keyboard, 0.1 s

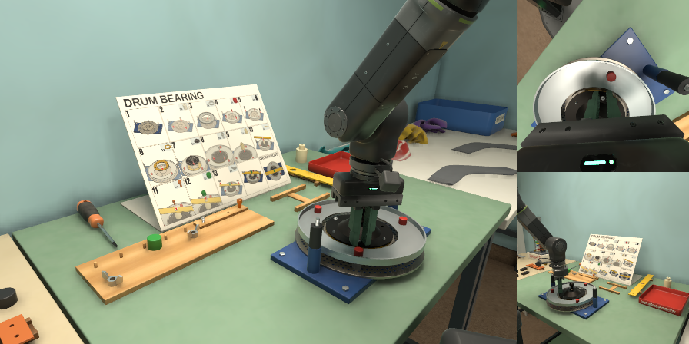R 194 336 584, 0 100 0, -99 0 -13, 12. Base. Camera 1239, 1 34 94, 100 -2 0

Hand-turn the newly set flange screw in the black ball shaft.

> d1 f1 w1 q11
